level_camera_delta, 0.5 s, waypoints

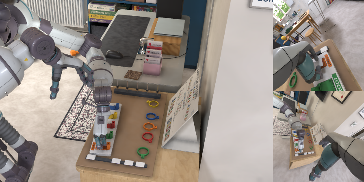R -216 706 1081, 0 100 0, 75 0 67, 119, tips 21 -14 152, 30 130 154, 6 130 155. L -129 1190 1318, 11 99 4, 0 -4 100, 13, tips 24 -35 133, 26 -80 135, 9 -56 80. Camera 1230, 2 55 84, 100 -3 0

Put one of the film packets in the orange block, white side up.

R501500501t500500500i500500500m500500500 L499511497500500500487t500497499i501504498m500500500
